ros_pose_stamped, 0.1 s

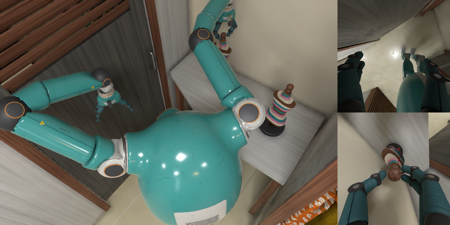R 554 -347 311, 0 0 -100, 0 100 0, 32, tips 0 -25 145, 12 24 146, -12 24 147. L 267 245 277, 6 8 -100, 6 -100 -8, 126, tips 0 75 145, 12 -74 147, -12 -74 147. Base. Camera -373 57 1113, 56 -4 -82, -22 -97 -10
right_pose: {position: {x: 0.5538, y: -0.3466, z: 0.3110}, orientation: {x: 0.001, y: 1.000, z: 0.000, w: 0.001}}
right_gripper: {position: 0.0319}
right_thumb: {thumb_x: 0.0000, thumb_y: -0.0252, thumb_z: 0.1454}
right_index: {index_x: 0.0115, index_y: 0.0238, index_z: 0.1464}
right_middle: {middle_x: -0.0115, middle_y: 0.0238, middle_z: 0.1467}
left_pose: {position: {x: 0.2666, y: 0.2454, z: 0.2768}, orientation: {x: -0.998, y: -0.030, z: -0.030, w: 0.040}}
left_gripper: {position: 0.1261}
left_thumb: {thumb_x: 0.0000, thumb_y: 0.0751, thumb_z: 0.1454}
left_index: {index_x: 0.0115, index_y: -0.0741, index_z: 0.1465}
left_middle: {middle_x: -0.0115, middle_y: -0.0741, middle_z: 0.1465}
base: {forward: 0.0000, left: 0.0000, turn_left: 0.000}

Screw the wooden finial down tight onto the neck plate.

right_pose: {position: {x: 0.5548, y: -0.3446, z: 0.3110}, orientation: {x: -0.160, y: 0.987, z: 0.001, w: 0.001}}
right_gripper: {position: 0.0271}
right_thumb: {thumb_x: 0.0000, thumb_y: -0.0212, thumb_z: 0.1453}
right_index: {index_x: 0.0115, index_y: 0.0198, index_z: 0.1464}
right_middle: {middle_x: -0.0115, middle_y: 0.0188, middle_z: 0.1467}
left_pose: {position: {x: 0.2665, y: 0.2454, z: 0.2768}, orientation: {x: -0.998, y: -0.030, z: -0.030, w: 0.040}}
base: {forward: 0.0002, left: 0.0001, turn_left: 0.000}
